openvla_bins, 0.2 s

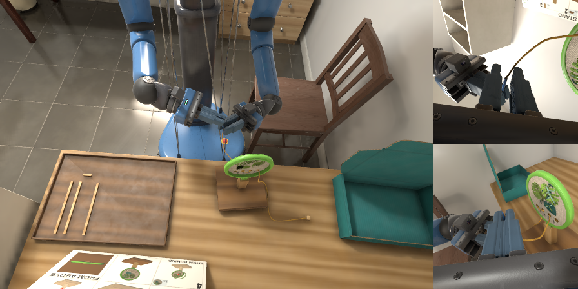R 10 -71 700, 93 36 11, -30 89 -35, 3. L 25 -52 748, -76 41 -50, 63 65 -42, 16. Base. Camera 857, 6 -46 -89

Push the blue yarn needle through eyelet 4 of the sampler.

128 128 128 128 128 128 0 127 128 127 128 128 128 44 128 128 128
